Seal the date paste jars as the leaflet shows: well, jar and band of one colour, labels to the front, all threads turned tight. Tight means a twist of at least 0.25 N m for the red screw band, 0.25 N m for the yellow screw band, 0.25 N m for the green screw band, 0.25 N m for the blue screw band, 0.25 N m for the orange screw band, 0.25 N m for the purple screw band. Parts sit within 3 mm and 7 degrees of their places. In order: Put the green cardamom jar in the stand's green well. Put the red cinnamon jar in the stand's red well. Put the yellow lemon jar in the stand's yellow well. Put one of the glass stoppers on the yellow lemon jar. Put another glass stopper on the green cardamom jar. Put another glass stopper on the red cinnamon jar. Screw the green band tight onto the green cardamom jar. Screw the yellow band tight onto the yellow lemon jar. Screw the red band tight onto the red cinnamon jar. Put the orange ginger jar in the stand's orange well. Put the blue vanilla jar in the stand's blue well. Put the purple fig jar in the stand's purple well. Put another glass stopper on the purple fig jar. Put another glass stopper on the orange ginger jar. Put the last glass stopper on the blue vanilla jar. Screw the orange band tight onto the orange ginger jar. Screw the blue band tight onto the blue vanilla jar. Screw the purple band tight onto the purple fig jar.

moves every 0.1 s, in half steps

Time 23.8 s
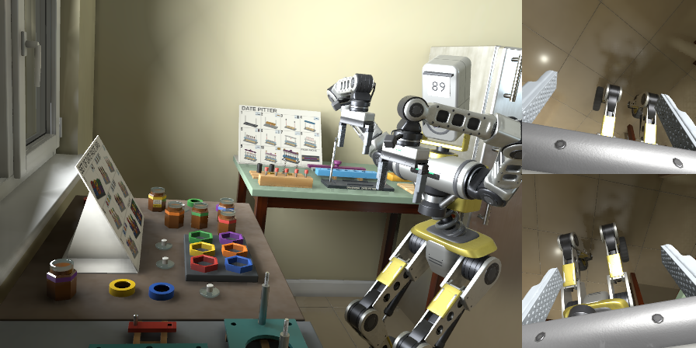C513 R583570645500600500446500584110e579528716 L593579542500600500447500585110e664536545

hold
R500494500 L500494500
R500482500e500482500 L500482500e500482500
R500464500e500464500 L500464500e500464500
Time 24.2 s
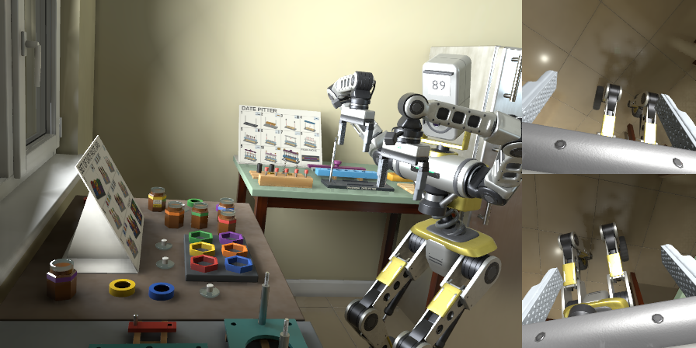C513 R583567645500600500446500584110e579527716 L593576542500600500447500585110e664535545

R500452500e500454500 L500452500e500454500
R500448500e502454499 L500448500e498454501
R500450500e502456499 L500450500e498454501
R500460500e500458500 L500460500e500458500
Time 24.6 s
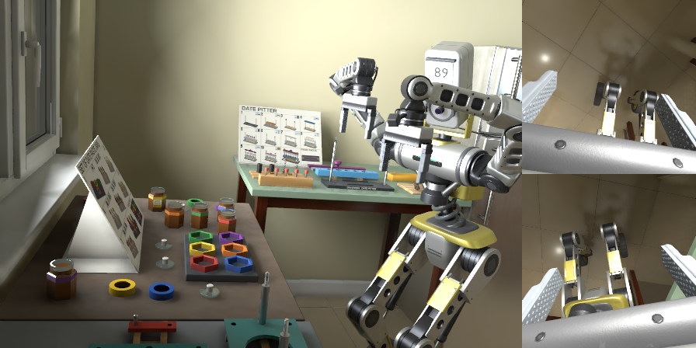C513 R583557645500600500446500584110e579517716 L593566542500600500447500585110e664525545

R500476500e497464502 L500476500e502464496
hold
L500500500
hold
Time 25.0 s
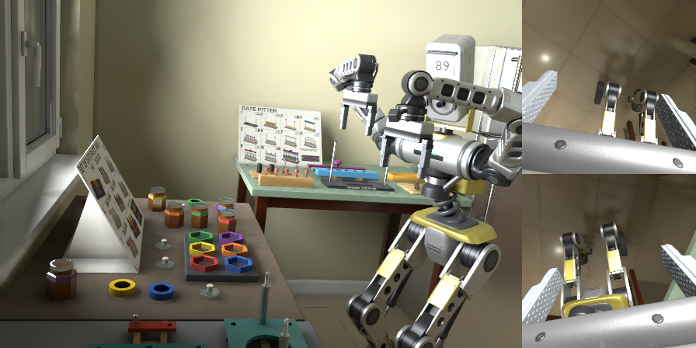C513 R583555645500600500446500584110e578513716 L593564542500600500447500585110e664521545

hold
hold
B503500504
B513500516
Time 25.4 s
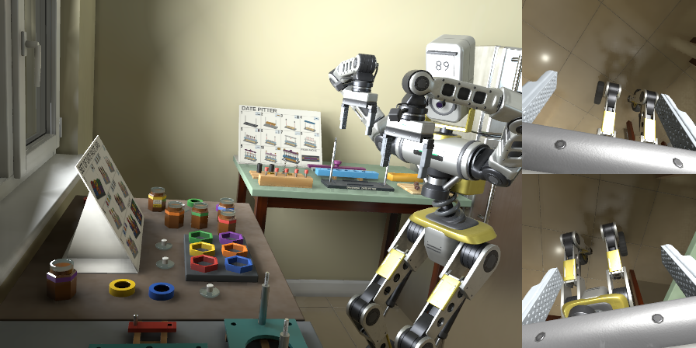C513 R582555644500600500446500584110e578513715 L594563541500600500446500584110e664521545

B527501533
R497502495 B540502550
L499504496 B548503561
R501500497 L502500496 B552503565
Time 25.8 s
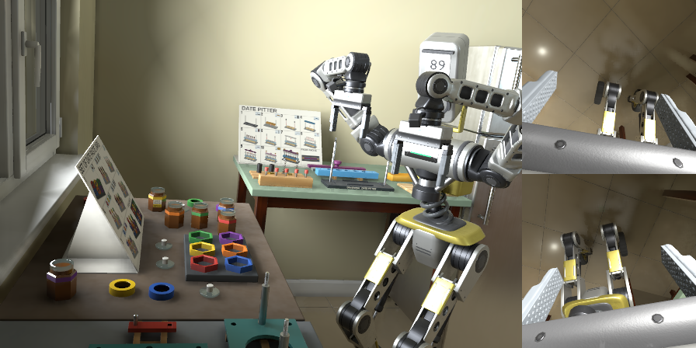C513 R571555621500600500434500575110e559513694 L598564521500600500434500575110e667521536

B549502561
B542502552
B530501538
B515501520
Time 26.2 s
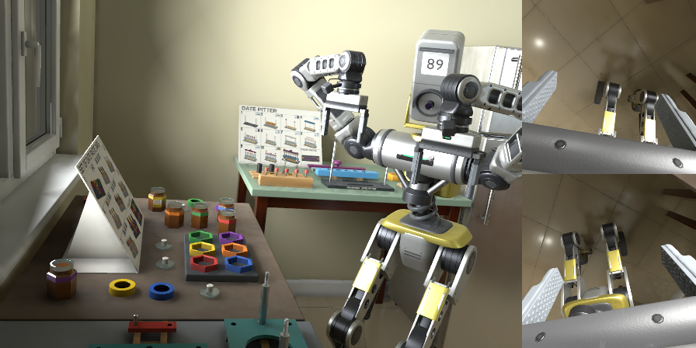C513 R563555597500600500424500565110e539513666 L604564502500600500424500565110e671521526

L501498504 B506500502
R502498506 L499498506 B509500488
B519499477
L493504497 B531499468
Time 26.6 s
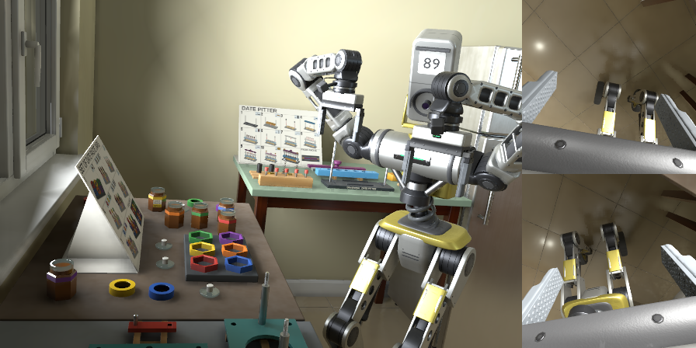C513 R559555597500600500427500568110e537513665 L595564500500600500427500568110e665521522

R496502498 B541499459
B550498451
B556497444
B562497438
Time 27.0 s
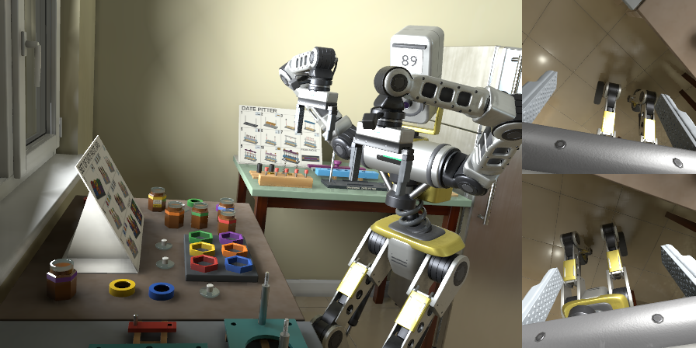C513 R539555595500600500438500578110e528513665 L560564494500600500438500578110e635521506

R498500501 L498500501 B566496434
B569496431
B570495429
L498500501 B569495429
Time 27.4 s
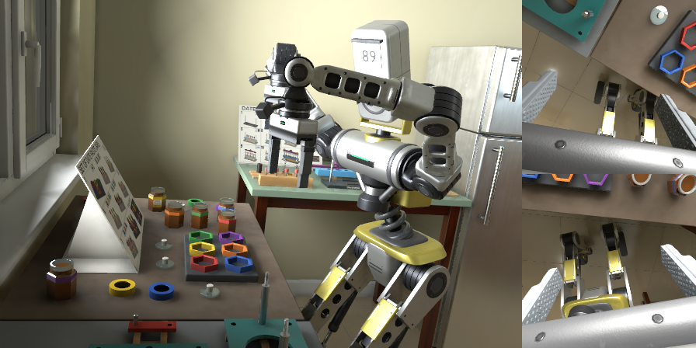C513 R512555596500600500455500589110e516513667 L512564493500600500455500589110e589521490

R501500502 B568495431
B565496434
B560497439
B554497445
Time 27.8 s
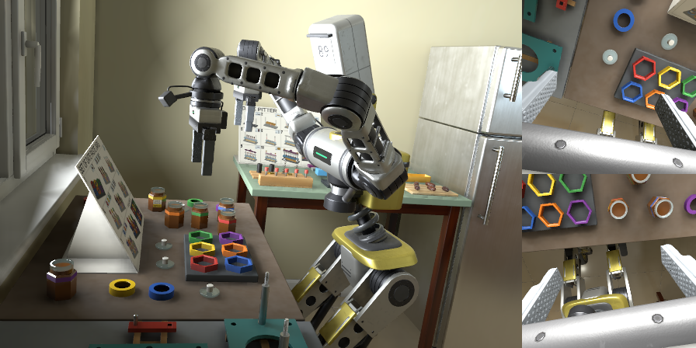C513 R488555603500600500473500596110e506513672 L468564501500600500473500596110e542521484

B547498452
B539499460
B529499470
R502498499 L503498498 B519499480
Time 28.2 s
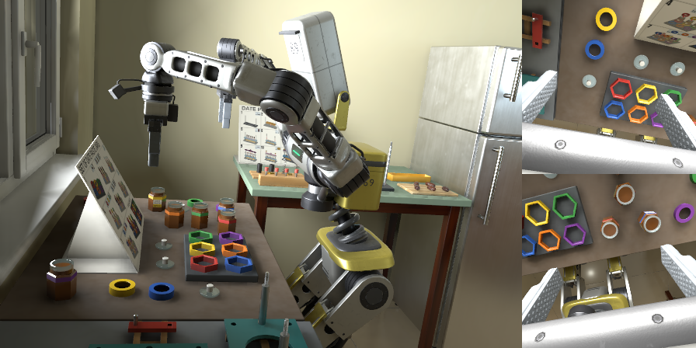C513 R475555609500600500484500599110e500513676 L444564510500600500484500599110e513521485

B509500490
R502500499 L503498498
hold
hold
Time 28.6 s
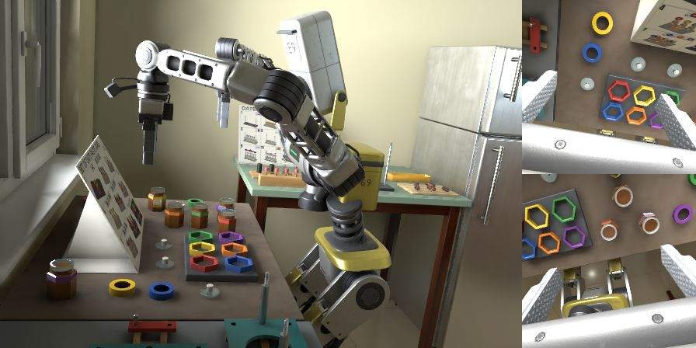C513 R475555609500600500485500599110e499513676 L443564511500600500485500599110e509521485

hold
hold
hold
R495528503500506500460
R490558510500512500500
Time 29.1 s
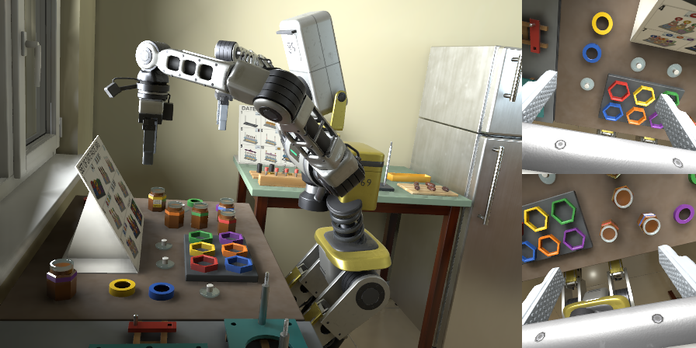C513 R474559610500600500488500599089e499514676 L443564511500600500485500599110e509521485

R483586517500518500500e488526521
R479602519500522500500e488528521
R476614519500528500500e484532519
R476620519500532500500e477536516
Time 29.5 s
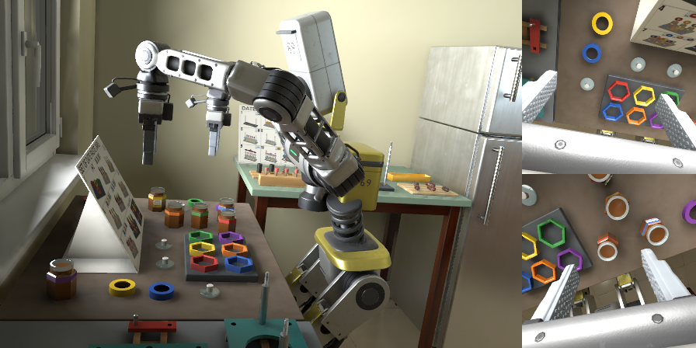C513 R469581614500600500505500600070e495520681 L443564511500600500485500599110e509521485

R478620520500532500500e475538513
R478620520498530501500e466554514
R478614520498528501500e463566516
R480604516500526500500e464568515
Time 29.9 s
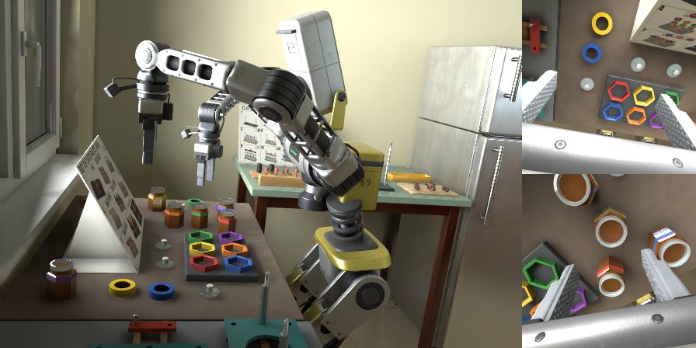C513 R465606618501600500527500596070e488531684 L443563511500600500485500599110e509521485

R483586514501520502500e472564512
R486564512501512502500e482548510
R492534506498506501500
R498512501
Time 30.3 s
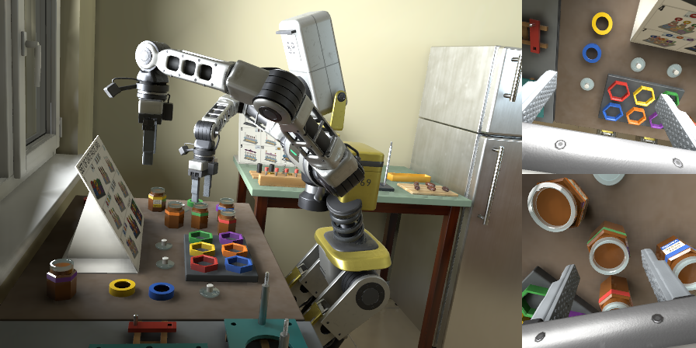C513 R462617620500600500535500594070e484541685 L443564511500600500485500599110e509521485

hold
hold
R500524500
R500550500e484536499
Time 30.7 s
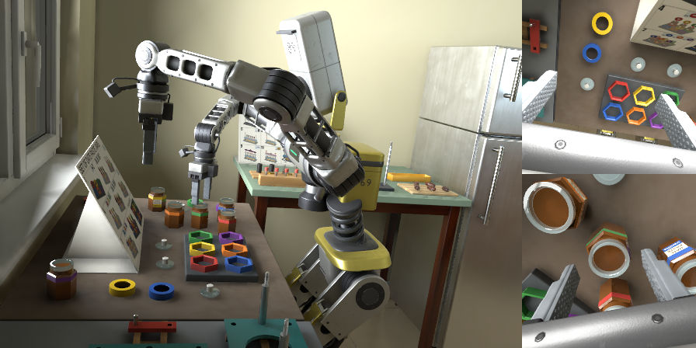C513 R463621620500600500535500594070e484542685 L443564511500600500485500599110e509521485

R500564500e481544496
R500560500501500502500
R501546502
R500532500500500500470
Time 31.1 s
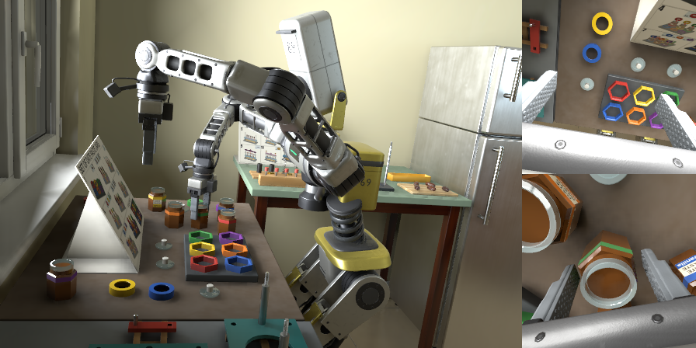C513 R463632620500600500535500594070e480549684 L443564511500600500485500599110e509521485

R500516500
hold
hold
R500496500
R499472496
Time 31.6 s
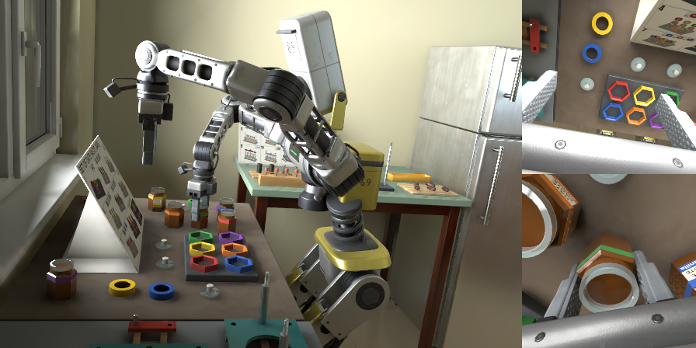C513 R463633620500600500535500594052e479550684 L443564511500600500485500599110e509521485

R501444484
R507434451
R511440414e464456430
R515456388e451458398
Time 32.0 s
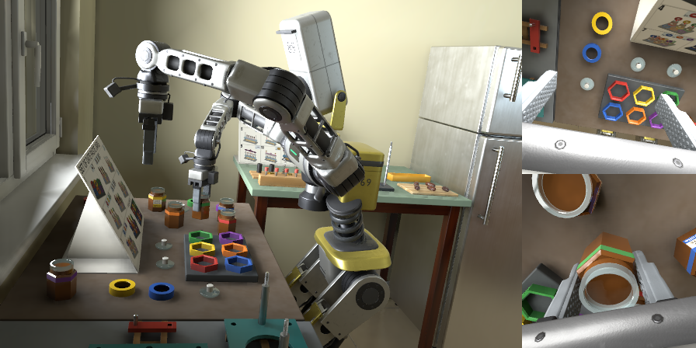C513 R464622610500600500535500594052e476543677 L443564511500600500485500599110e509521485

R517470374e451470383
R519486377e457484381
R516496387e468494391
R512510412e478504413
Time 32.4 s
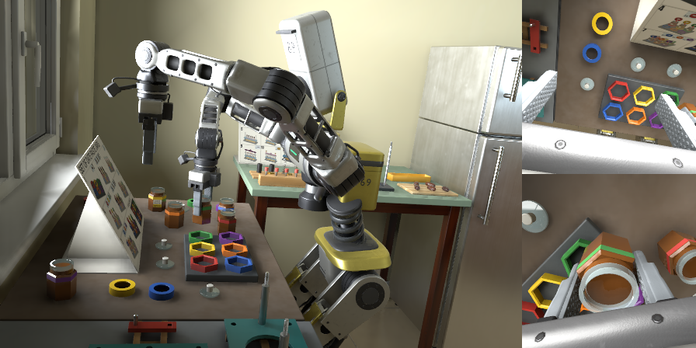C513 R467618585500600501535499594052e467539652 L443563511500600500485500599110e509521485

R508520438
R503514466
hold
R500500500
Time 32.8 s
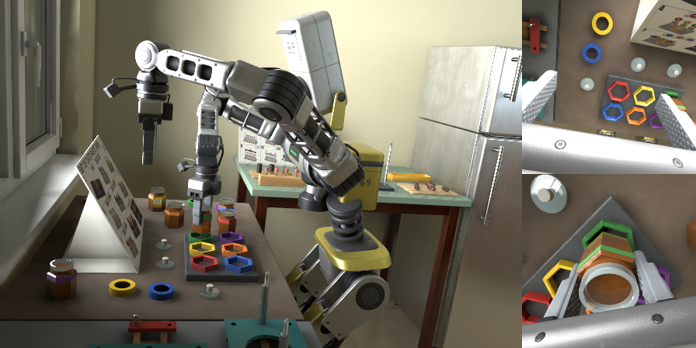C513 R469621576500600500535500594052e465540643 L443564511500600500485500599110e509521485

hold
hold
hold
R500516500
